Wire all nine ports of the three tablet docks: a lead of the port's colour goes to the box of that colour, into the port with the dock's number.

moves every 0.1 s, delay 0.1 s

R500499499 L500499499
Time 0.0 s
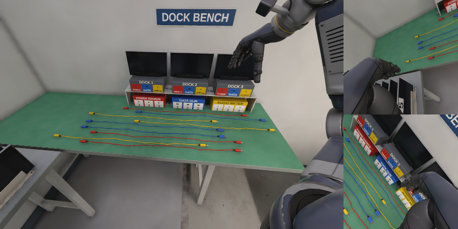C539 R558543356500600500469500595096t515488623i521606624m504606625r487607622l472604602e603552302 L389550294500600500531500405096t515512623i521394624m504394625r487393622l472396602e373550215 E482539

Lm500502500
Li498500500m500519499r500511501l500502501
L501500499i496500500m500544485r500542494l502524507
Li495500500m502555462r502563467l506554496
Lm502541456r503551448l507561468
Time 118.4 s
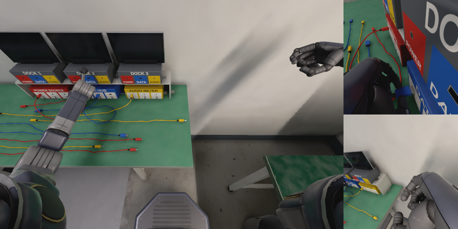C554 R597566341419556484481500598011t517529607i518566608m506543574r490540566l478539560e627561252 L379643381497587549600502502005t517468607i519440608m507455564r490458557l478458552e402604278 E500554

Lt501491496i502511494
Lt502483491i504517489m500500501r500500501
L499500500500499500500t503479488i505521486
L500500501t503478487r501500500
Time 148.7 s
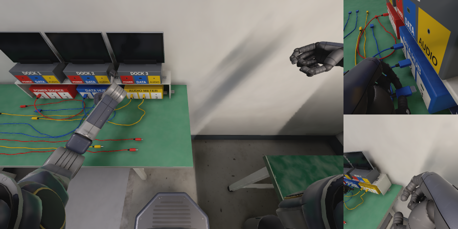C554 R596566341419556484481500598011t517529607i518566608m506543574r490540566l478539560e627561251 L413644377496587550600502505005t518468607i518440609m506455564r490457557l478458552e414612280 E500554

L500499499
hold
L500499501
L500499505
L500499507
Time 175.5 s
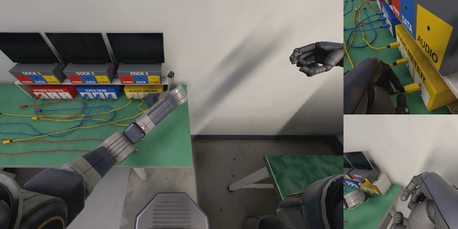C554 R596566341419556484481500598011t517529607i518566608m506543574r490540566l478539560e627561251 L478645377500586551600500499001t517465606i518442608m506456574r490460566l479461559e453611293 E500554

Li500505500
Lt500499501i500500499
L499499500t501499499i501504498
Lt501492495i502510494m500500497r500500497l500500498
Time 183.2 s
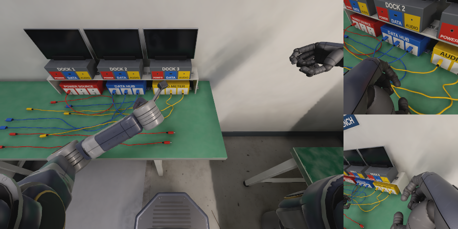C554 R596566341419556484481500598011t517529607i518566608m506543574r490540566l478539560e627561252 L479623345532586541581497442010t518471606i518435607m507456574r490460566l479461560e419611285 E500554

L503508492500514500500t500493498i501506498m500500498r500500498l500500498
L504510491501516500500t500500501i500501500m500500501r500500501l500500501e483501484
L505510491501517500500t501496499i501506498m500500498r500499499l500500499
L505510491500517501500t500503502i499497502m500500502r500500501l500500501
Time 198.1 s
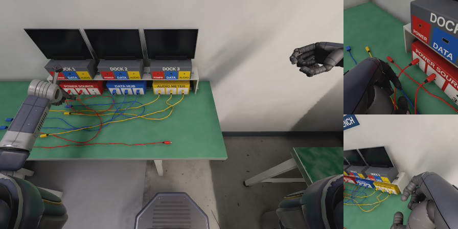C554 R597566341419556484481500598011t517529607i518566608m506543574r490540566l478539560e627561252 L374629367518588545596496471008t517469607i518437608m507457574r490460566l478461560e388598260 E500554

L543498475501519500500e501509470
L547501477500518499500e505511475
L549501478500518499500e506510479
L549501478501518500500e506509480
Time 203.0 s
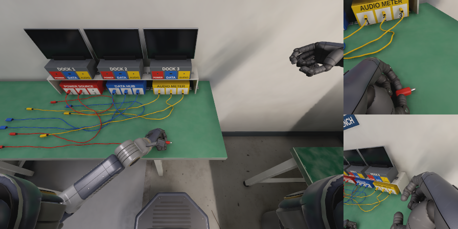C554 R596566341419556484481500598011t517529607i518566608m506543574r490540566l478539560e627561252 L494651317550587500502499400001t518465606i518443608m507456565r490459558l479460553e409621240 E500554

L485474506501495500500m500499498r499499498l500499498
L472474512500492500500
L462479516500489500500e499499494
L457483519500487500500m500499499r500498499e500499492
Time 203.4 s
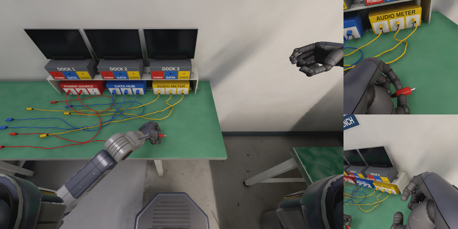C554 R596566341419556484481500598011t517529607i518566608m506543574r490540566l478539560e627561252 L488641321550587504509500400001t518466606i518443608m507456563r490459556l478459551e408621240 E500554

L454486520500485500500
L453487521500485500500
L453490521500485500500
L454493521500484500500
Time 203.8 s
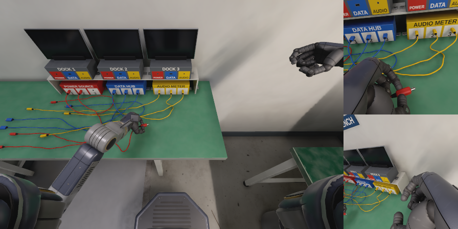C554 R596566341419556484481500598011t517529607i518566608m506543574r490540566l478539560e627561252 L466634331548587516532500405002t518466606i518443608m507455562r490457556l478459551e408621237 E500554

L453497521500483500500
L453499521500483500500
L453502521500482500500e501501507
L454503521501482500500e499500509
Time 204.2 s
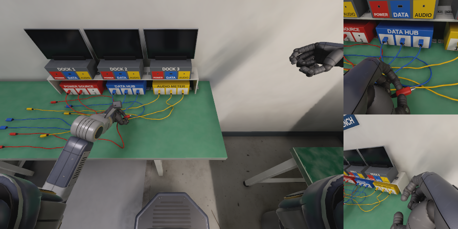C554 R596566341419556484481500598011t517529607i518566608m506543574r490540566l478539560e627561252 L445633341542587527555499417002t518466606i518443608m507455562r490457556l478459551e410621238 E500554

L454503521501482500500e498499512
L453503521500482501500e496497515
L453503521500482501500e494495517
L454503521501482500500e492494518
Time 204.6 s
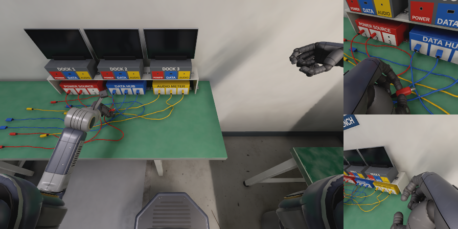C554 R596566341419556484481500598011t517529607i518566608m506543574r490540566l478539560e627561252 L427635350535587536573499432002t518466606i518443608m507455562r490457556l478459551e408621243 E500554

L454503521501482500500e491492520
L454503522500481500500e491490523
L454503522500481500500e491489525
L456503521500482501500e491488525
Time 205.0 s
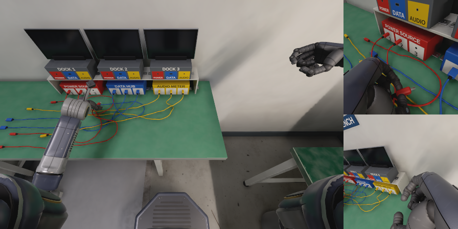C554 R596566341419556484481500598011t517529607i518566608m506543574r490540566l478539560e627561252 L404637362522587545591499458002t518466606i518443608m507455562r490457556l478459551e405617252 E500554

L462503522500483501500e493487527
L470505523501484500500e497487529
L480507523501486500500
L489508522500487501500
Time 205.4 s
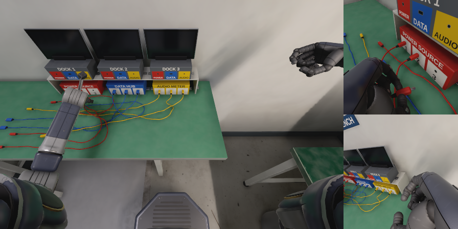C554 R597566341419556484481500598011t517529607i518566608m506543574r490540566l478539560e627561252 L388639372510586549598499482002t518466606i518443608m507455562r490457556l478459551e402612263 E500554

L496508522500488501500t500488494i502512492
L499508521500489500500
L501507518500491500500
L501506514500493500500
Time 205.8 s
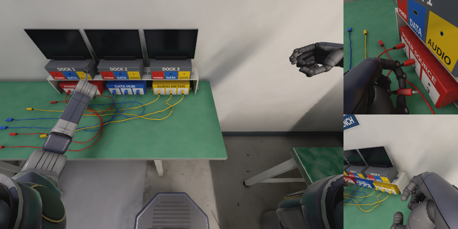C554 R596566341419556484481500598011t517529607i518566608m506543574r490540566l478539560e627561251 L386642381502587550600499497001t516465606i526445608m507455562r490457556l478459551e405607276 E500554

L500503507t505488494i494509494
hold
Lt505488493i495510493
hold
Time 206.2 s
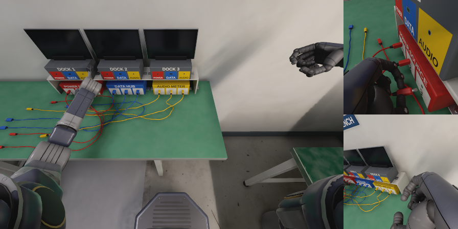C554 R596566341419556484481500598011t517529607i518566608m506543574r490540566l478539560e627561251 L386644385499587550600499504001t516465607i523444608m507455562r490457556l478459551e407605282 E500554

hold
hold
L500500500
hold
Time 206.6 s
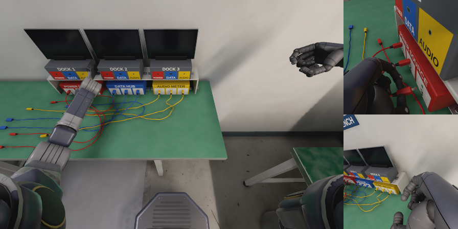C554 R596566341419556484481500598011t517529607i518566608m506543574r490540566l478539560e627561251 L386644385499587550600499504001t517465606i522443608m507455562r490457556l478459551e407605282 E500554

hold
hold
Lt504488494
hold
L500500500501499500500
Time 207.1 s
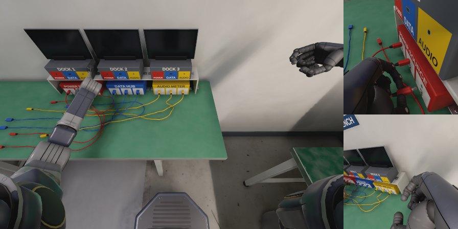C554 R597566341419556484481500598011t517529607i518566608m506543574r490540566l478539560e627561251 L387644385499587550600499504001t518465606i522443608m507455562r490457556l478459551e407605282 E500554

L500501501501497500500
L500502501502497500500
L499502502502497500500
L499503502502497500500
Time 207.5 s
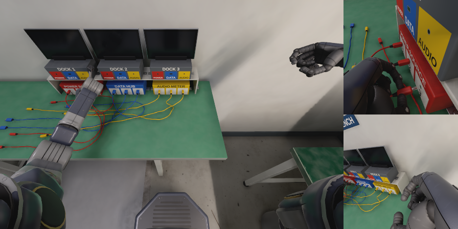C554 R596566341419556484481500598011t517529607i518566608m506543574r490540566l478539560e627561251 L386645386497586552600499507001t518465606i522443608m507455562r490457556l478459551e408605283 E500554

L499501503502497500500
L500501504
L500500505
L499499503
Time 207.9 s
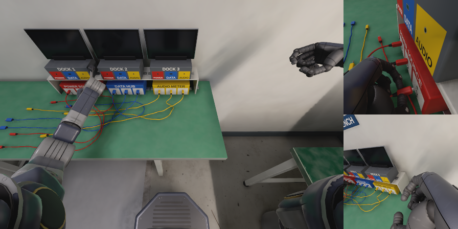C554 R597566341419556484481500598011t517529607i518566608m506543574r490540566l478539560e627561251 L386646388496585553599499510001t518465606i521443608m507455562r490457556l478459551e409604285 E500554

hold
L500498501
L500497501
L500496501
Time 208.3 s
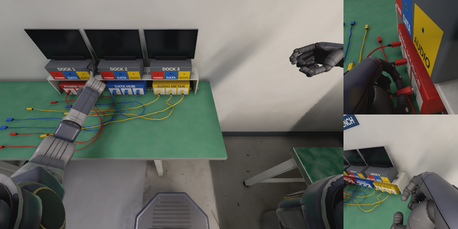C554 R596566341419556484481500598011t517529607i518566608m506543574r490540566l478539560e627561252 L386646389496585553599499511001t518465606i521443608m507455562r490457556l478459551e410604286 E500554

L500495501
L499496501t505488494i500512492
hold
hold
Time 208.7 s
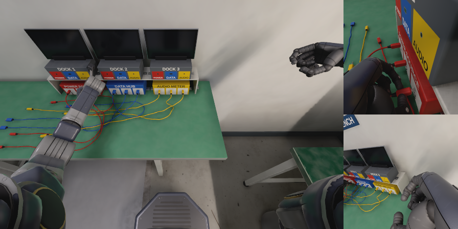C554 R596566341419556484481500598011t517529607i518566608m506543574r490540566l478539560e627561252 L386645389496585553599499510001t518465606i520443608m507455562r490457556l478459551e410603286 E500554

Li502510494
hold
hold
hold
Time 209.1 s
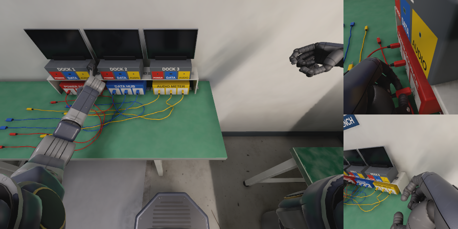C554 R596566341419556484481500598011t517529607i518566608m506543574r490540566l478539560e627561252 L386644389496585553599499510002t520466607i518443608m507455562r490457556l478459551e409603286 E500554

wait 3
Lt502485492i503513492
L499499500t502478486i504518487m500500501r500500501
L499499501500499499500i505519486
L500499503500498499500t503476485i505520486
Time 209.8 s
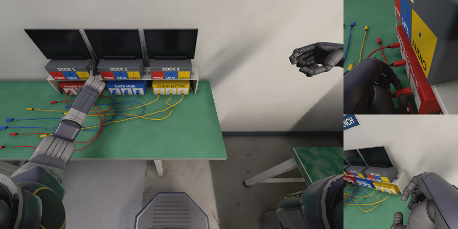C554 R596566341419556484481500598011t517529607i518566608m506543574r490540566l478539560e627561252 L387644389496585553599499510002t520466607i518443608m507455563r490457556l478459551e410603286 E500554

L501498505500497499500
L501498506m500500499r500500499
L500499506501499499500
L499499507t503477485i505521484
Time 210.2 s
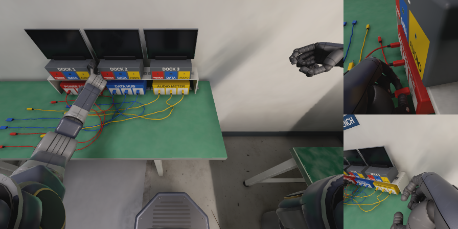C554 R596566341419556484481500598011t517529607i518566608m506543574r490540566l478539560e627561252 L387644391495585553599497514001t519465607i518443609m507455563r490457556l478459551e411602289 E500554

L499498507500500499500
L500498508
hold
hold
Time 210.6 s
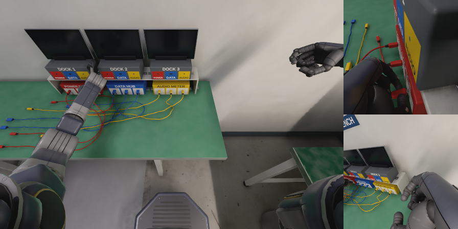C554 R596566341419556484481500598011t517529607i518566608m506543574r490540566l478539560e627561252 L387644392496585553599496514001t518465606i518443609m507455562r490457556l478459551e412601291 E500554

hold
L500499503500501501500t502488494i502512493
L500499502500502501500t500499500i500501500
L500499501500503501500t500502500i500499500
L500500500500503501500t501503501i500497500e496499498
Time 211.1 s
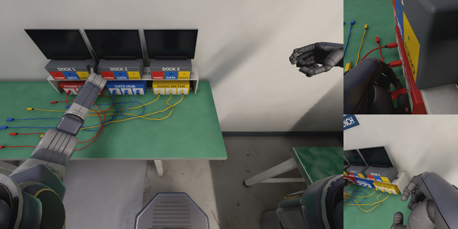C554 R596566341419556484481500598011t517529607i518566608m506543574r490540566l478539560e627561252 L387644392496585553599497513002t518465606i518442609m507455562r490457556l478459551e412601291 E500554

L500501497500502501500t501504501
L499500494500502501500t500502500
L499500490499504501500t500499499i500499500
L499501487499506501500i500498499m500501502r500501501l500501501
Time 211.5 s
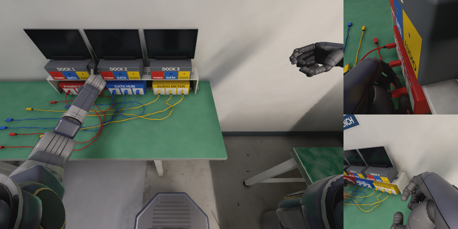C554 R596566341419556484481500598011t517529607i518566608m506543574r490540566l478539560e627561251 L387644391496585553600499510006t518469607i518440609m507455562r490457556l478459551e410601288 E500554

L498502486499506501500m500501505r500501502l501502503
L498502488499505500500t499500500i499500499m500501506r500502506l501502505
L499501492500503500500m500500506
Li500501500m500501505l500500503
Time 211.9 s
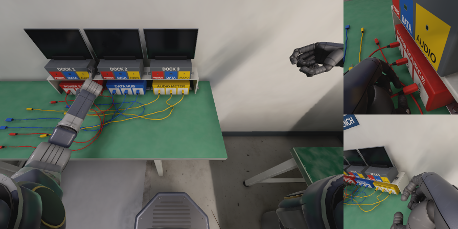C554 R597566341419556484481500598011t517529607i518566608m506543574r490540566l478539560e627561251 L387645386500586552600500501005t518467606i518438608m507456568r490459560l479461555e407605282 E500554

L500499499m499501505r500500503l500500503
hold
Lr500500502
Lm500499501r500500502l500500502
Lt500495500i501505500m500499501r500501502
L501499499
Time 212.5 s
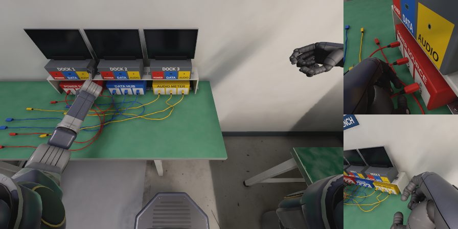C554 R597566341419556484481500598011t517529607i518566608m506543574r490540566l478539560e627561251 L387645386500585552600500501004t518467606i518439608m506457573r490459564l478461559e407606281 E500554

Li500505500
Li500505500
L500499500i500505500
L499499501t500501499i500502499
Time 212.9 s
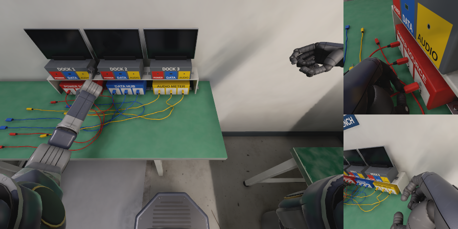C554 R596566341419556484481500598011t517529607i518566608m506543574r490540566l478539560e627561251 L387645386500585552600500501000t518463607i519443608m506456574r490460566l478461560e407606281 E500554

L499499502500499499500t501493496i502509495m500500498r500499498l501500498
L500498504500498498500t502486492i503514491m500500497r500500497
L502498506500497498500t502485491i503515490m500500497r500500497l501499497
L503497508t502486492i503514491m500500497r500500497
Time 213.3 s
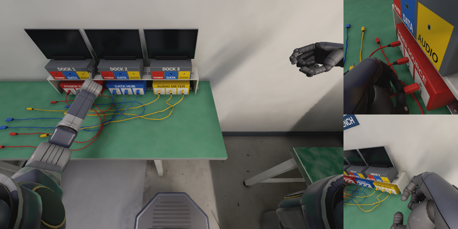C554 R597566341419556484481500598011t517529607i518566608m506543574r490540566l478539560e627561252 L387645386500586551600498503000t517462605i519447607m506456572r490460564l479461558e407605282 E500554

L503497510501498499500m500500497r500500497l501500497
L503497512501498498500m500500497r500500497l500500498
L504496512501499498500m500500497r500500497l500500498
L504497510501499499500m500500497r500500497l500500498
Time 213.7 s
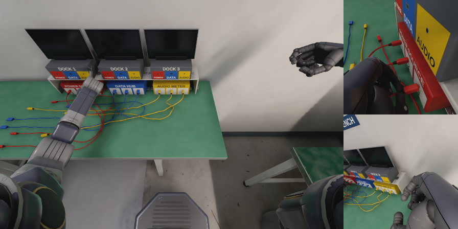C554 R597566341419556484481500598011t517529607i518566608m506543574r490540566l478539560e627561253 L387645388499586551600496508000t517462605i519447607m506456568r490460561l479460555e409604286 E500554

L504497511
Lm500500497r500499498l500499498
hold
hold
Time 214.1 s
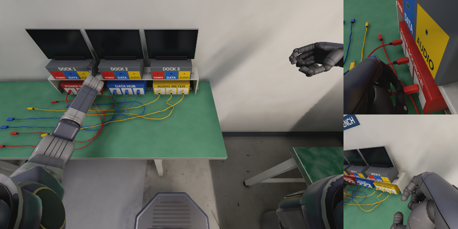C554 R597566342419556484481500598011t517529607i518566608m506543574r490540566l478539560e627561253 L387645389499586551599495510000t517462605i519447607m506456564r491459557l479460552e410603288 E500554

L504496506t503489493i503512493
L505496501t502497499i501503498m500500504r500501502l501501502
L504495495t501506502i499492501m500500509r500501506l501501506
L503492489t501510502i499489501l500501504e493503490
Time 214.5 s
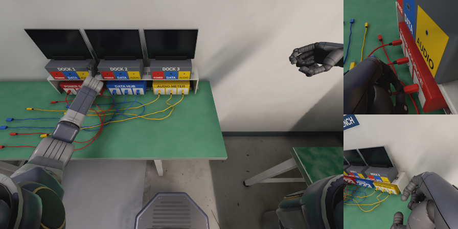C554 R597566341419556484481500598011t517529607i518566608m506543574r490540566l478539560e627561252 L387645387500586552599495509000t517462605i519445607m506456566r491460558l479460553e409604285 E500554

L502484481500503500500t500511502i498489500m500500505l500501503
L499477475501505499500t500506501m500500502r500500502l500500502
L498477474502510497500t500502500i500498500m500500502r500500502l500500502
L497480474503515496500i500501500l500500502
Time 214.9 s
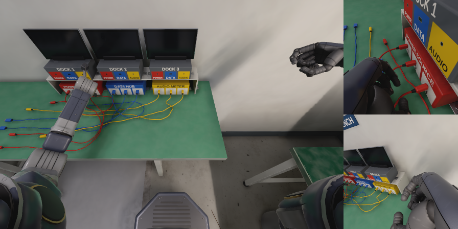C554 R596566341419556484481500598011t517529607i518566608m506543574r490540566l478539560e627561251 L388638380502585552600495505012t518472607i517433608m506457573r491460563l479461557e405607277 E500554

L497481475504518497500r499500502e489510464
L498479476504518497500e490507466
L499477478504517497500e491503472
L500475481504517496500
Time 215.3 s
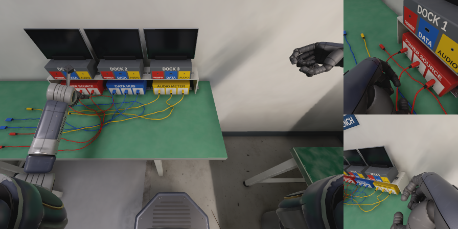C554 R597566341419556484481500598011t517529607i518566608m506543574r490540566l478539560e627561252 L388628369522581554597490477012t518472607i517434608m506457574r490460566l479461559e401611262 E500554

L501473486503518496500
L501470489503518497500
L501470490504518497500
L502470490504518496500
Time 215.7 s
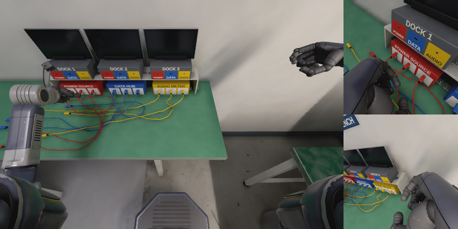C554 R597566341419556484481500598011t517529607i518566608m506543574r490540566l478539560e627561252 L389616363539577550586488451012t518472607i517434608m506457574r490460566l479461559e396610254 E500554

L502469490504518496500e486485495
L502469490503517496500
L501469491503517496500
L502470491504518496500
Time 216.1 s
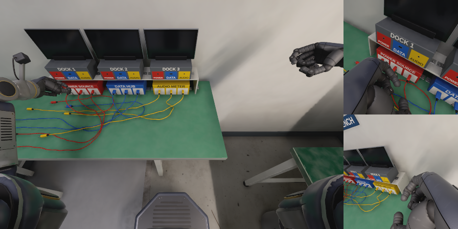C554 R597566341419556484481500598011t517529607i518566608m506543574r490540566l478539560e627561252 L391602359555572541570486430012t518472607i517434608m506457574r490460566l479461559e391604252 E500554

L503470491504518497500
L503470491504518497500
L503469491504517496500
L503469491504517496500e490481510
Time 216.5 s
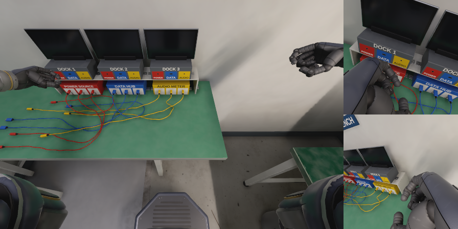C554 R597566341419556484481500598011t517529607i518566608m506543574r490540566l478539560e627561252 L392591355567568530551488415012t518472607i517434608m506457574r490460566l479461559e387598254 E500554

L503469491504518496500e490479511
L503469492504518496500
L503470492503517497500
L503471491503517497500
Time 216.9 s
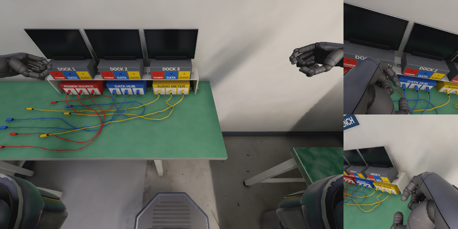C554 R597566341419556484481500598011t517529607i518566608m506543574r490540566l478539560e627561252 L394575350578562513522492403012t518472607i517434608m506457574r490460566l479461559e383590259 E500554

L506473490504517496500
L509478490504517496500
L514488488503517497500
L518497487503515497500
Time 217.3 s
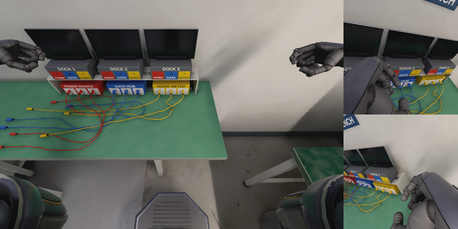C554 R597566341419556484481500598011t517529607i518566608m506543574r490540566l478539560e627561252 L398565346581558495496497400012t518472607i517434608m506457574r490460566l479461559e381582265 E500554

L517504489502511498500
L514506491502508499500e502506500
L508504494501504499500
hold
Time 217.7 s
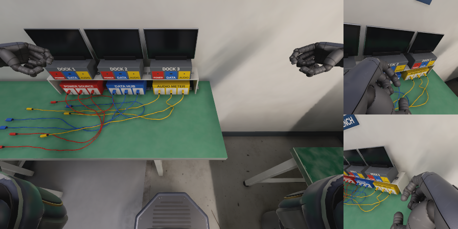C554 R597566341419556484481500598011t517529607i518566608m506543574r490540566l478539560e627561252 L404566341581556484481500402012t518472607i517434608m506457574r490460566l479461559e383584267 E500554

hold
hold
B500502500
B501507500
B501514500
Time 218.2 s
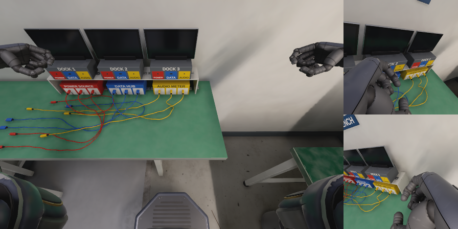C554 R596566341419556484481500598011t517529607i518566608m506543574r490540566l478539560e627561252 L404566341581556484481500402012t518472607i517434608m506457574r490460566l479461559e382584267 E500554

B501521500
B502529500
B502536500
B502542500
